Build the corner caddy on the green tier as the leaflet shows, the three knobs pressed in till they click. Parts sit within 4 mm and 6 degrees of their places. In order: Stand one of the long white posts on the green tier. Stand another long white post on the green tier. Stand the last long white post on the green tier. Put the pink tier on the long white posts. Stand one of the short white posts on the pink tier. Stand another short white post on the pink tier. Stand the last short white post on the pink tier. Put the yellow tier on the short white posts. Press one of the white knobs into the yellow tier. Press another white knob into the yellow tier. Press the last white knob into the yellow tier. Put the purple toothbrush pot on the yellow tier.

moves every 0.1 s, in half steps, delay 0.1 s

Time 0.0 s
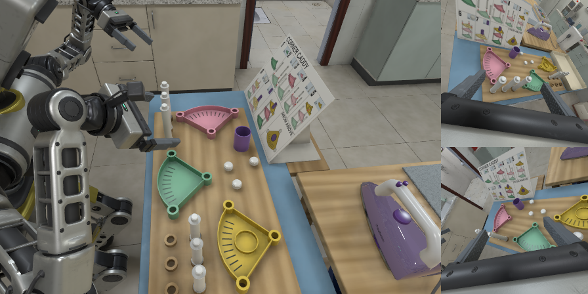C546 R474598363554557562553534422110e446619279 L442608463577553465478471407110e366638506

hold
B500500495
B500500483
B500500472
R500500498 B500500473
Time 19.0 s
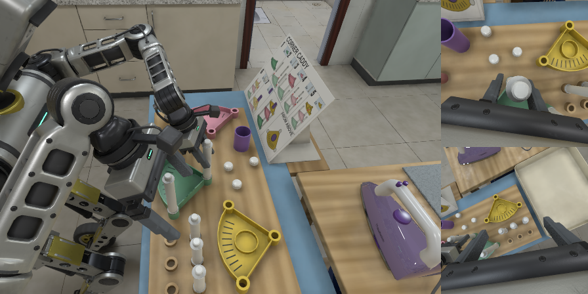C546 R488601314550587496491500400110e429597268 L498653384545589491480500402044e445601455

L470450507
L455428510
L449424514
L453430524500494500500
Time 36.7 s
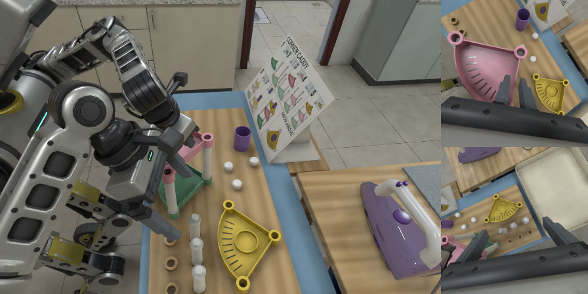C546 R488603314550587496493500400107e429597268 L485622372528589535578500437018e437580417

R501598512502484500474 L494496594500526498500
R501606514500482500500 L493498604502528498500
R501604514500482500486 L493500606502528498500
R501604512500484500500 L491500606502530498500
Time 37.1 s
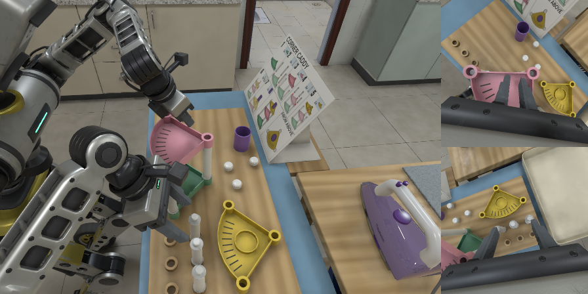C546 R489623317550587502504500400064e424606262 L483621391535589530566500425018e435574440

R501600512500484500500 L491500606500530498500
R500582510500486500500 L491500606500528498500
R500560508500490500500 L493500606502528498500
R500532504 L493498604502530498500
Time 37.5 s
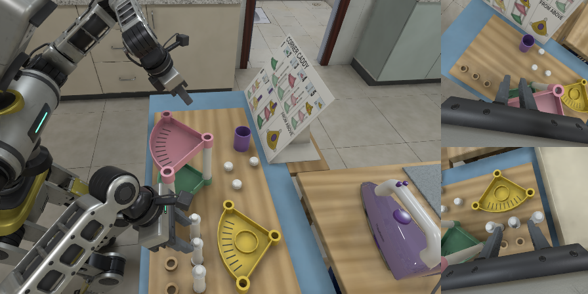C546 R489643320549587507515500401050e421613259 L481621413542588522548499412018e427577467

R500510502500498500497 L491500604502530500500
R500500500500500500497 L491500604502528500500
L491500600502526498500e428542577
L492500584500522498500
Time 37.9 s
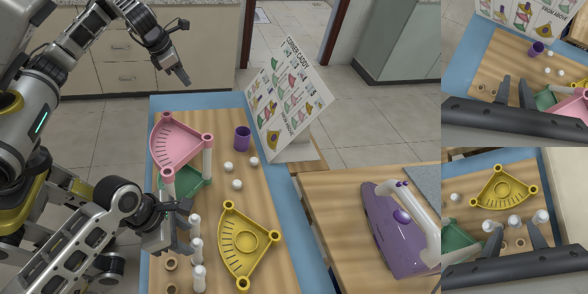C546 R489647320549587508517500402047e420615258 L479621436547587513527500404018e415585488

L493500562500518498500
L499500532
L500500510502502500500
hold
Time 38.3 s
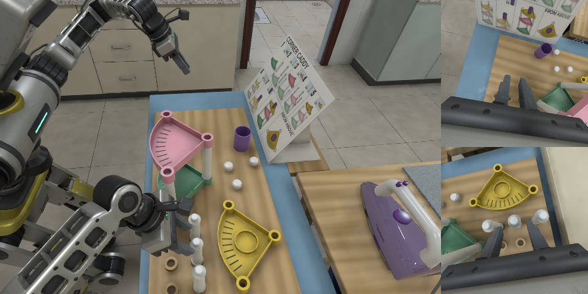C546 R489647320549587508517500401047e420615258 L478621449550586507515499401018e404592497

hold
R508524502
R516550503e504508502
R520572503e506514502
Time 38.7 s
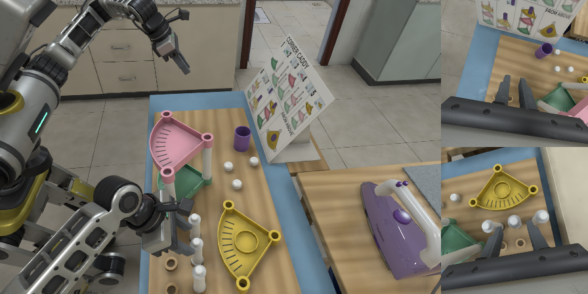C546 R490649320550586508517499401047e421615259 L478621449550587508515500401018e404592497

R522576503e508518502
R518570503
R512554503
R506530502
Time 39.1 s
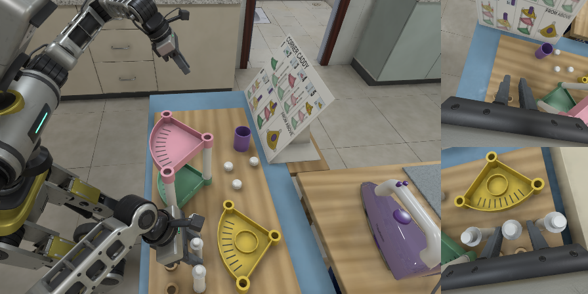C546 R494664321549587508517499401047e422619260 L478621449549587508515500401018e404592497

hold
hold
R500498500500500500460
R500500500500500500460
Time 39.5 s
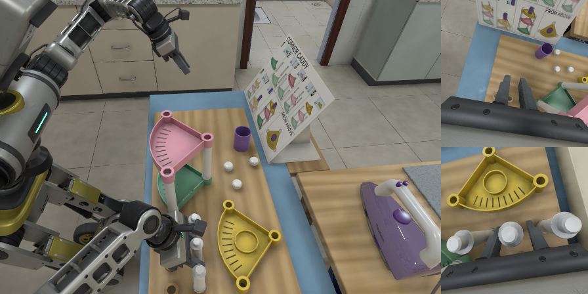C546 R495668321549587508517500401047e423620260 L478621449549587508515500401018e404592497

R500500500500500500460
R500500500500500500490
R500500500500500500490
R500500498500500500490
hold
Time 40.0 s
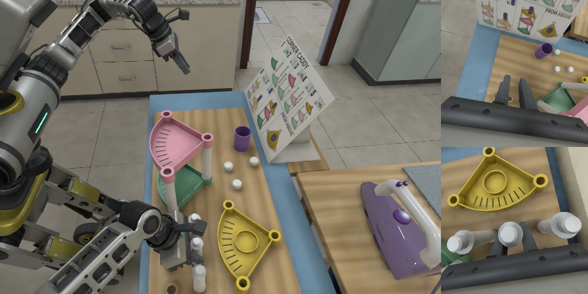C546 R495668321549587508517500401024e423620260 L478621449549587508515500401018e404592497

R500500500
hold
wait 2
R500470500
R500438500
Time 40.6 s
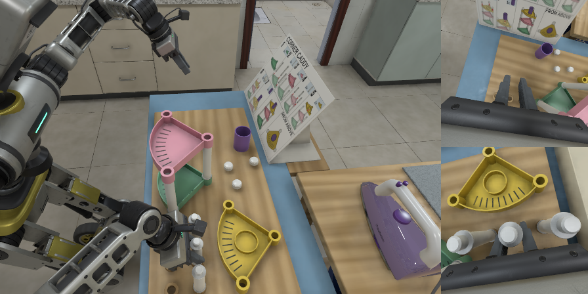C546 R495668321549587508517500401024e423620260 L478621449549587508515500401018e404592497

R496412504500496500500
R494400510500492500500
R491394520500488500500
R489394530500486500500
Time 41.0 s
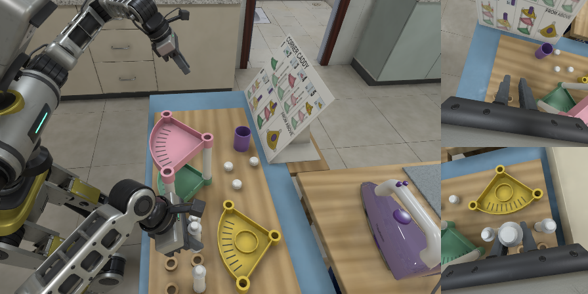C546 R494648322549586510521500402024e423616260 L478621449549587508515500401018e404592497

R488400543500484500500e525458521
R487408557500482500500
R487420573500480502500
R486432583500480502500
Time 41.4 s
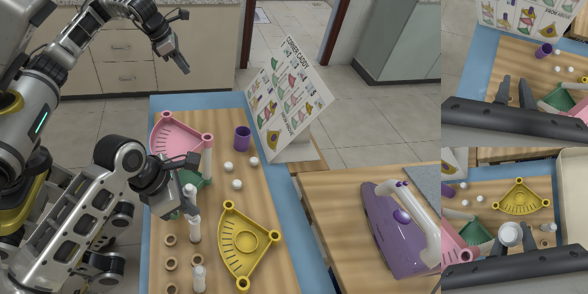C546 R491628333548586516533500406024e429607265 L478620449549587508515500401018e404592497

R486444593500478500500
R483452599500478498500
R483460603500478500500
R481466605500480500500
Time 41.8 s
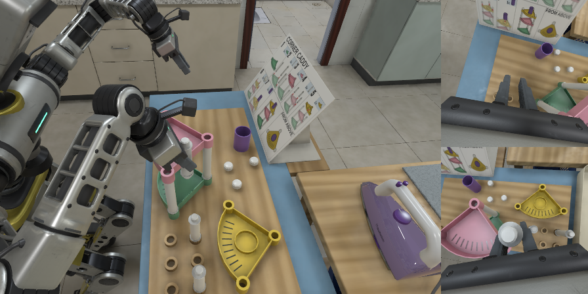C546 R487616353544587523547499412024e439600277 L478621449549587508515500401018e404592497

R477472607502480500500e533466572
R473476607502482500500e527466571
R469484605500482500500
R465492604500484500500
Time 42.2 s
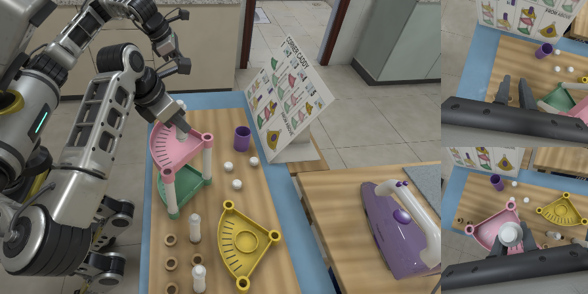C546 R482610375540587529559500419024e446592293 L478620449549587508515500401018e404592497

R459500602502484500500
R455508600502486500500
R456516592500488498500
R460524582500490498500
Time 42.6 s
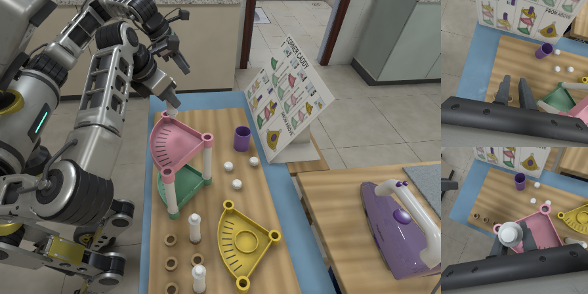C546 R473611397536587533568500426024e450589309 L478621449549587508515500401018e404592497

R471530557502494500500
R482532533502496502500
R493520514
R498508504500498500500
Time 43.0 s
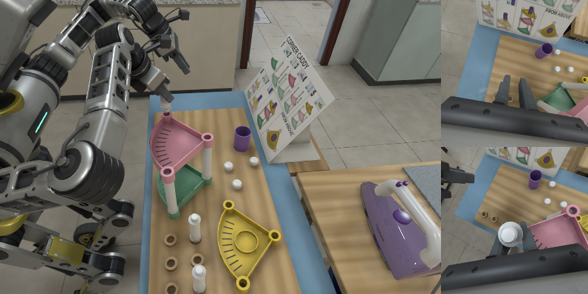C546 R468617408535587535571500429024e452589319 L478621449549587508515500401018e404592497

hold
hold
R500502500
R500506500
R500514500
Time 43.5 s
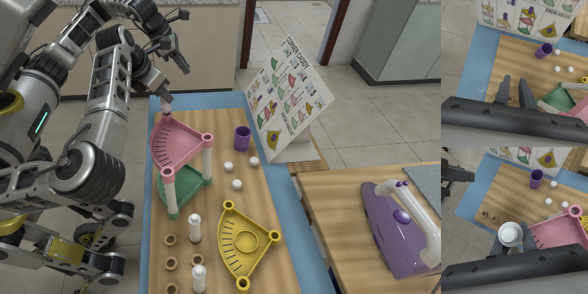C546 R468618408535587535571500430024e452590319 L478621449549587508515500401018e404592497

R500520500
R500520500
R500520498
hold
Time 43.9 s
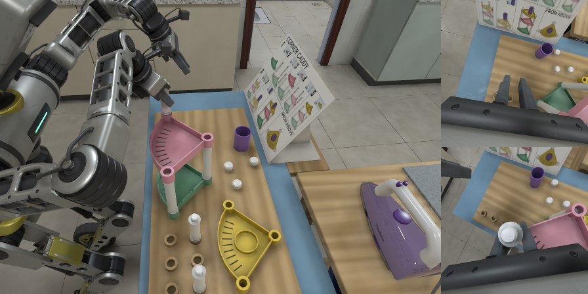C546 R468621408535587535571500430024e453591319 L478621449549587508515500401018e404592497

R500504500
hold
hold
R500502500500500500520
hold
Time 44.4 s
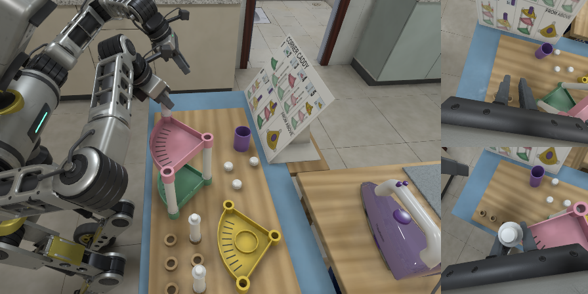C546 R468623408535587535571500430024e453592318 L478621449549587508515500401018e404592497

hold
hold
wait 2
R488476489
R477450479
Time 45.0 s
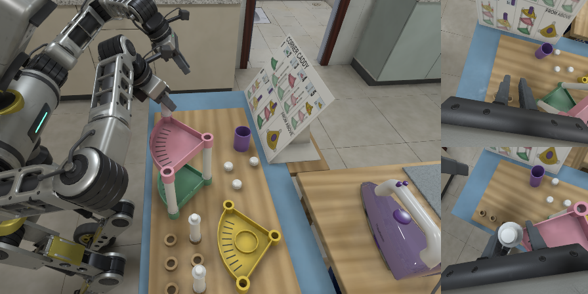C546 R468623408535587535571500430044e453592318 L478621449549587508515500401018e404592497

R469430469
R468428464
R474440461500504500500
R486458457498508500500
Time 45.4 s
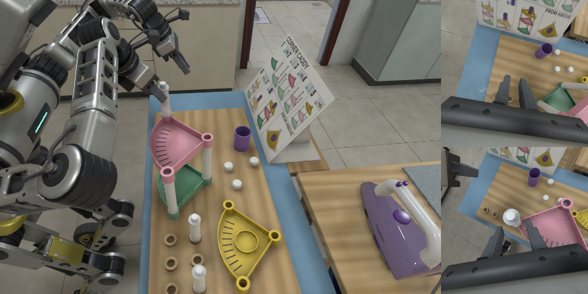C546 R462610402535587536571500430044e450586315 L478621449549587508515500401018e404592497

R503480446498512500500
R515496433500518500500
R524512417500524500500
R530522405500528500500
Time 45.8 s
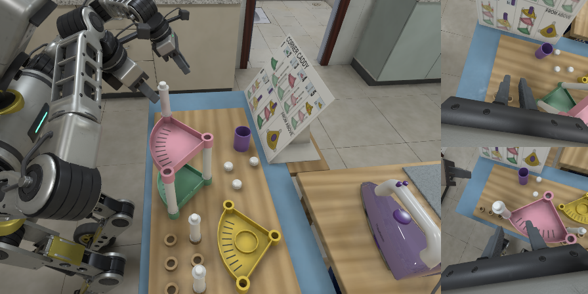C546 R462604390539587532565500424044e447584306 L478621449549587508515500401018e404592497

R537530402500530500500
R537534402500530500500
R537538402498528502500e471528427
R537540404498528500503
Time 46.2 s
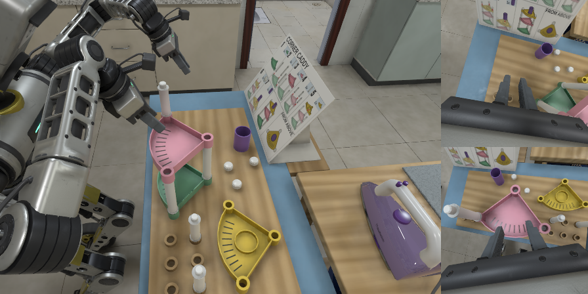C546 R469610370545586524547500412044e444590290 L478621449549587508515500401018e404592497

R536540406500530500500
R534544407500530500500
R534546407500528500500
R534548409500526500500
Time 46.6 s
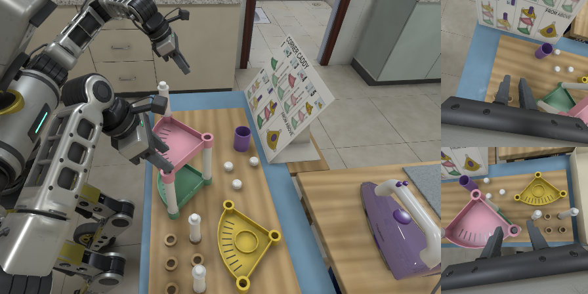C546 R477619350548586514527500404047e437597276 L478621449549587508515500401018e404592497

R532552409500526500500
R530554411498526500500
R530554411498526500500
R530556413500526500500
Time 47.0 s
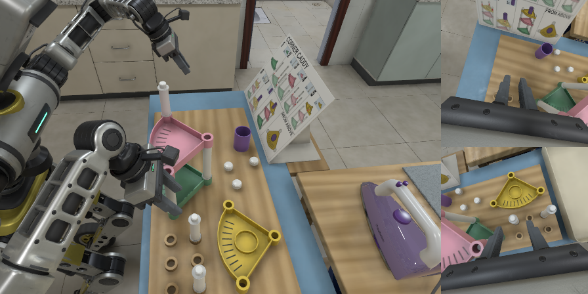C546 R484630330550586504508500400047e429606265 L478621449549587508515500401018e404592497

R528560415500524500500
R526558419500522500500
R521548435500518500500e469514481
R514536453500512500500
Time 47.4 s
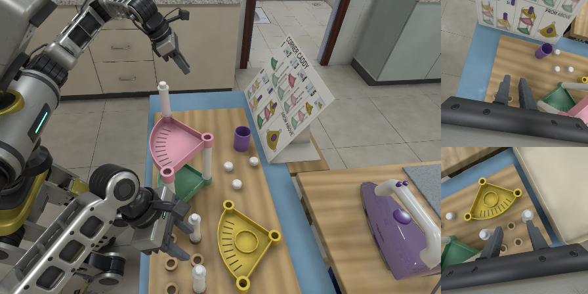C546 R490642312550587495491500400047e421612259 L478621449549587508515500401018e404592497

R507518474500506500500
hold
hold
hold
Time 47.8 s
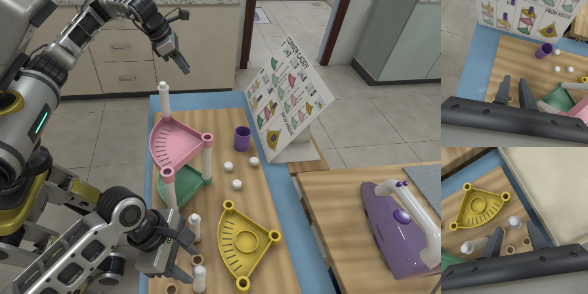C546 R492647306549587493485500401047e417613257 L478621449549587508515500401018e404592497

hold
hold
R502500502
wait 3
R504524500
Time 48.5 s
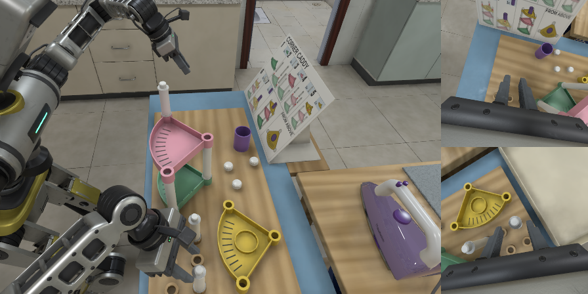C546 R492647306549587493485500401047e418613257 L478621449549587508515500401018e404592497

R512550499
R518572497498502500500
R520578497
R516570499500500498500
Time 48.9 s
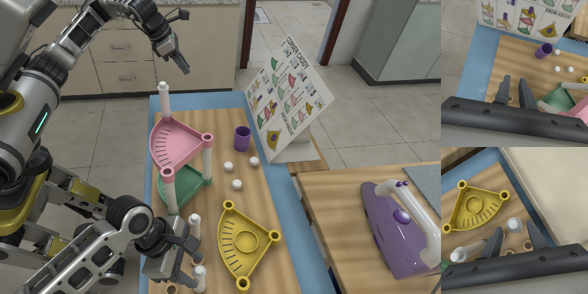C546 R494656306549587492485500401047e419616257 L478621449549587508515500401018e404592497

R512552499
R506530498
hold
hold
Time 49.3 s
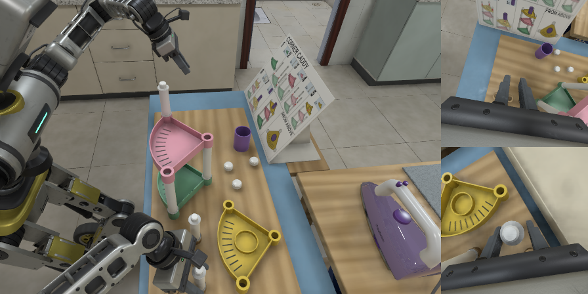C546 R497668306550586492485500401047e420619258 L478621449549587508515500401018e404592497

R500498500500500500460
R500498500500500500460
R500498500500500500460
R500500500500500500490
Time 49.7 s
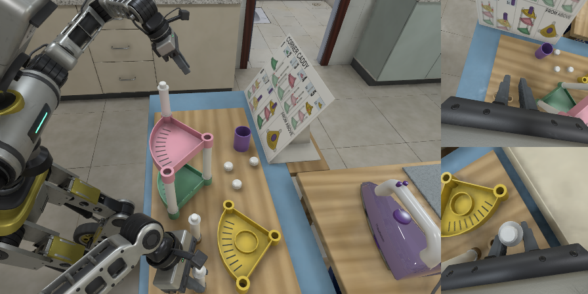C546 R497668305550586492484500401024e420619258 L478621449549587508515500401018e404592497

R500500500500500500490
R500500500500500500490
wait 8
R500470500
R500438504500498500500
R501414518500488500500e508470506
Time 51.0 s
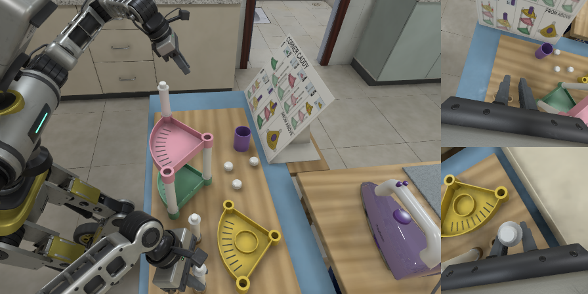C546 R497664305550586492485500401024e420619258 L478621449549587508515500401018e404592497

R504406534500478500500
R505410556500472502500
R505420574500470502500
R504430588500470500500
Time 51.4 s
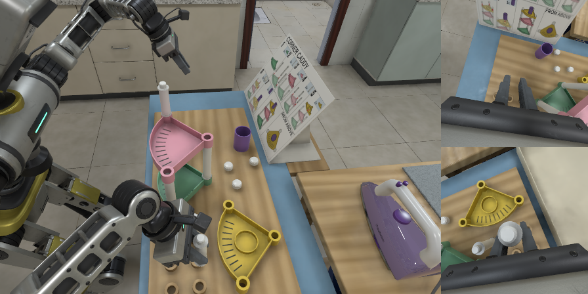C546 R498645315550587500501500400024e423613260 L478621449549587508515500401018e404592497

R502436594500472500500
R501442598500474500500
R501446602500476500500e550464554
R499450604502478500500e547462560
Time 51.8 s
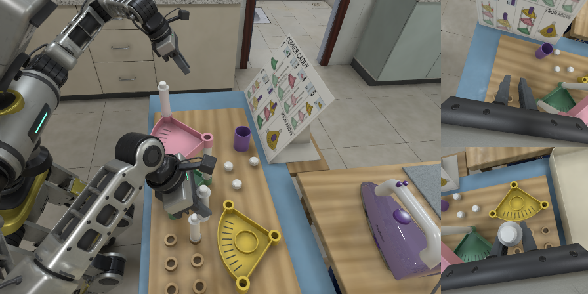C546 R498632335549587510521499402024e434607269 L478621449549587508515500401018e404592497

R499452604500478500500
R501454604500480498500
R501456604500482500500
R501460606502484500500
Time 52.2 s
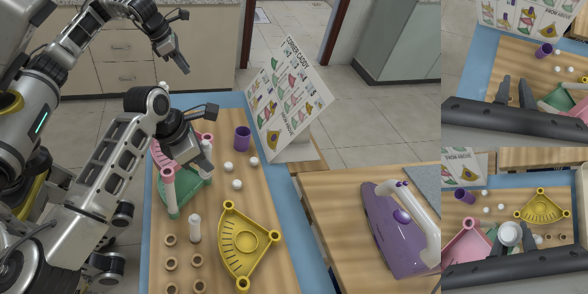C546 R498622357547587517536499407024e444599284 L478621449549587508515500401018e404592497

R501466606502486500500
R501476598500488498500
R500488584500490498500
R501504558502492498500
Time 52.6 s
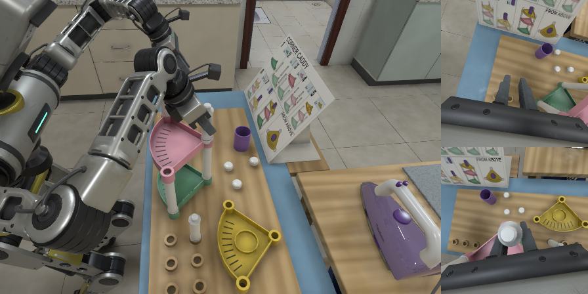C546 R498615379545587522545499411024e450594301 L478621449549587508515500401018e404592497

R503516532502496500500
R501516514
hold
hold
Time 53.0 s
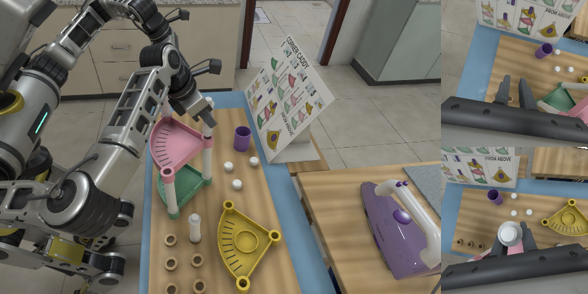C546 R498618385544587523547500412024e452594308 L478621449549587508515500401018e404592497

hold
R500502498
R500506498500498498500
R500512498
R500518498
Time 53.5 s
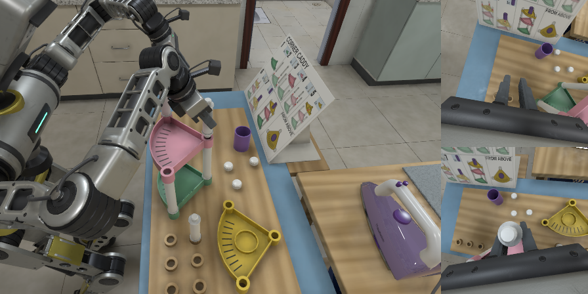C546 R498618385545586524548500412024e452594307 L478621449549587508515500401018e404592497

R500520498
R500520500
R500512500
hold
